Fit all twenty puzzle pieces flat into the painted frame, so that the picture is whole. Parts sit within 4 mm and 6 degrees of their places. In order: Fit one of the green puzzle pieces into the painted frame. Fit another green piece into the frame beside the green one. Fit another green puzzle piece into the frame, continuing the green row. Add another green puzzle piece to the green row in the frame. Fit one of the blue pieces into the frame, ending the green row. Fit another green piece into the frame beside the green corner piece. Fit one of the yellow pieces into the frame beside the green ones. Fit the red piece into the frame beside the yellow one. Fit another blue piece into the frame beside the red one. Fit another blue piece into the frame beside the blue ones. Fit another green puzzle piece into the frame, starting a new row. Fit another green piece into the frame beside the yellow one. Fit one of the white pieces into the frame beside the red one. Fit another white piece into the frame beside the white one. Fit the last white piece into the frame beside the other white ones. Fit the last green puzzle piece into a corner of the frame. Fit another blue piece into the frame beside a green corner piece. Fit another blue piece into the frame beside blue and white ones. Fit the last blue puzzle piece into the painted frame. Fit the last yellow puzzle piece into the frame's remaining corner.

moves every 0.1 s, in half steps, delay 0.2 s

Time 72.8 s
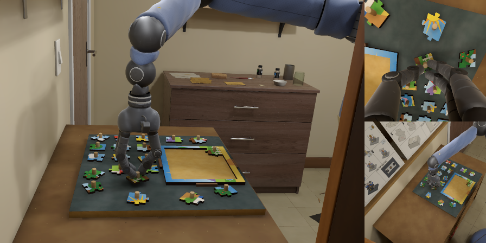C518 R478612496500600500404500472003t500486677i515514679m485510678e515492591

R557476545502426500500e517456548
R569488555502410500500e519464558
R577496561500402498500e521472562
R577496561500400498500e523474562
R579498561502398500500e525470558
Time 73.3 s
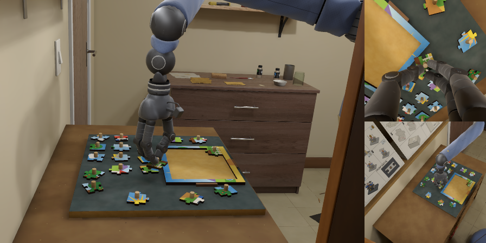C518 R491607507499600500438500422003t500486677i515514679m485510678e519482602

R581498556502398500500e525474556
R583498558502398498500e525480554
R583498558502398498500e527480556
R585500558502398498500e529478557
R585498558502400498500e529486555
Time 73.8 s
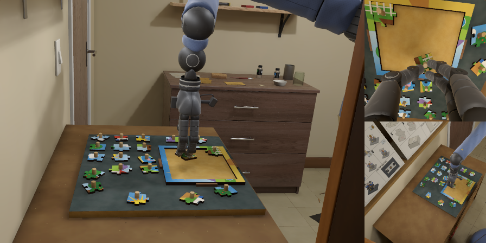C518 R512606524499600500526500404003t500486677i515514679m485510678e526473618

R581502556502404498500e527492556
R575508553502412498500e525496550
R559514539500432498500e519504538
R540518525500456498500
R520518512502476500500
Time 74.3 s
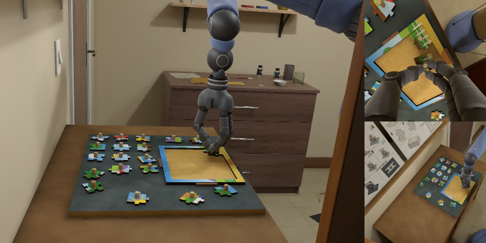C518 R533608539500600500590500457003t500486677i515514679m485511678e533469632

R508516504
R502510498
R502504498
hold
hold
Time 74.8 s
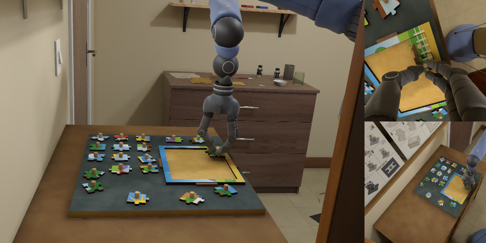C518 R536612542500600501596500472003t500486677i515514679m485510678e533472634

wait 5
R504498498
R504500496
hold
hold
R502500498
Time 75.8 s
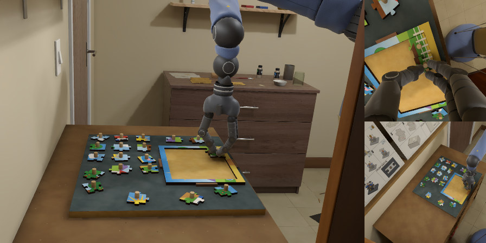C518 R537613542500600501596500472003t500486677i515514679m485510678e533472633

R502504498
R502506498
R502508498
R504508500
R504504500500502500500
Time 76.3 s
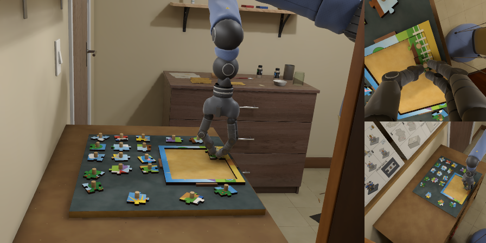C518 R536614542500600501596500472003t500486677i515514679m485510678e533473633

R502500500
hold
R502500498
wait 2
Rt500501500
R502500498i500499500
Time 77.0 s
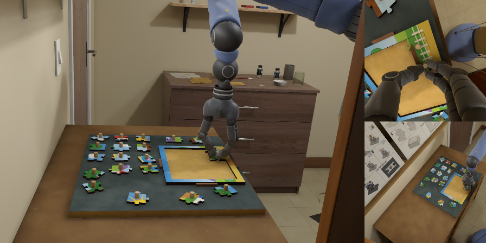C518 R537615542500600501596500471003t500486677i515513679m485511678e532474633

Rt500499500i500501500m500501500
Rt500498500i500502500m500503500
R502498498t500496500i500504500m500504500
R502494498t500495500i500505500m500505500
R502490498t500490500i500509500m500509500
R502486498t500494500i500506500
R502478498
R502474494500496500500
R498472480500484500500i500500499
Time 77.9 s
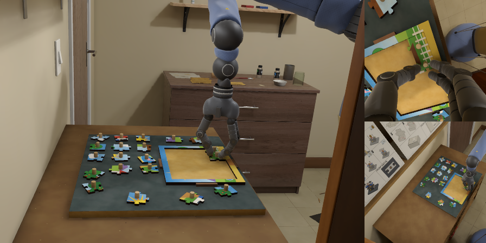C518 R536614542500600501596500471021t500477677i515521679m485519678e533473634

R491476460500468500500e491478468
R485482430500446500500e477478436
R478490406500424500500e464488413
R474494392500410502500e462490399
R472498389500404502500e466490393
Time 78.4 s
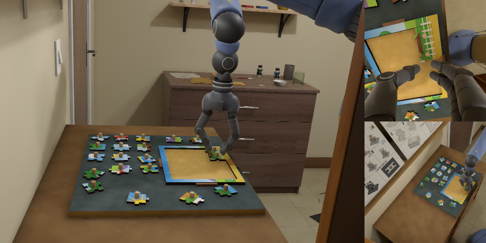C518 R535608534500600500600500494022t500477677i515522678m485522678e531468626

R472498387498402500500e472492393
R472496387498402500500e478490394
R470496389498400502500e484490394
R470498391498402502500e488492396
R470500397500406502500e492490398
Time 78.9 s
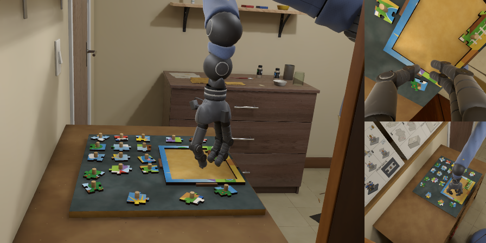C518 R526608505500600500569500572023t500477677i515522678m485522678e523464596

R470502405498414502500e496494408
R479504426498434500500e499498430
R485506452498456500500
R494508478498478502500
R498508492500492502500
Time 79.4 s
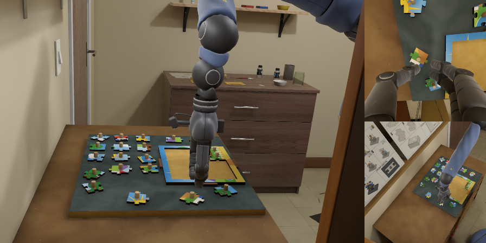C518 R519609479500600500496500600023t500477677i515522678m485522678e521461569

hold
R502500498
hold
hold
hold
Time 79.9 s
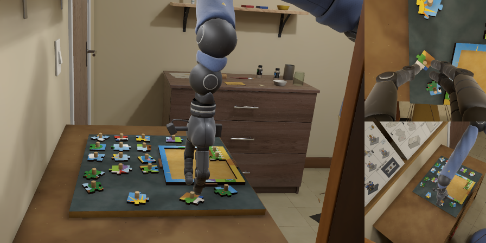C518 R517611476500600500486500599023t500477677i515522678m485522678e521462565

R504506498t500506499i500496500m500495500
R504512496
R502518496t500506500i500496500m500495500
R502522496t500505500i500496500m500495500
R504518496t500504500i500496500m500495500
R504510496t500505500i500496500m500495500
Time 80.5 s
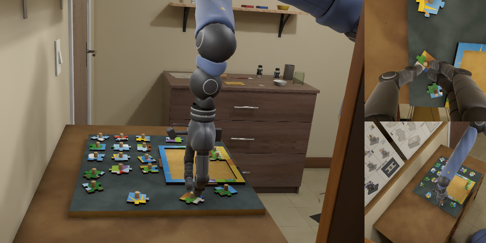C518 R517614476500600500486500599012t500483677i515518678m485517678e520464564

R502502498t500505500i500496500m500495500
Rt500499500i500501500m500495500
Rt500501500i500499500m500499500
Rt500501499
hold
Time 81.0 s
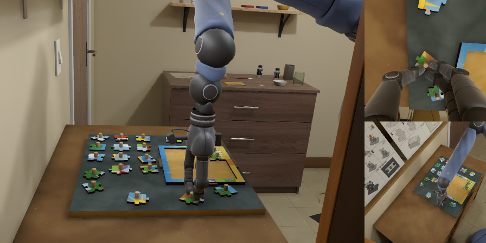C518 R518616476500600500486500599003t500487677i515515678m485510678e520466564

Rt500502499
R502492498
R502482500i500498499
R504470502500504500500t500501500
R506464506500510500500
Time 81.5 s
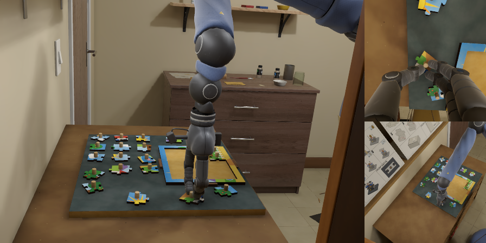C518 R518615476500600500486500599003t500487676i515515678m485510678e520466564

R512462520500528500500
R517468536500550500500e503492548
R523478552500572498500e499506566
R527488562500588498500e497518574
R529496569500596498500e499522578
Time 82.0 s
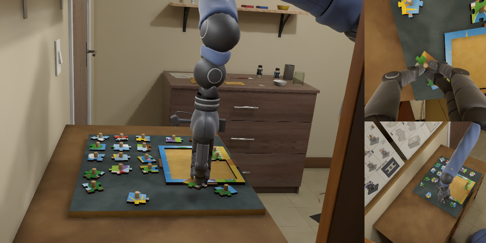C518 R520607482499600499513501599003t500487677i515515678m485510678e521462571

R531500569500598500500
R529500571502600500500
R527498571502600498500e506524580
R527498573502600498500e510522582
R527498573500598498500e516520584
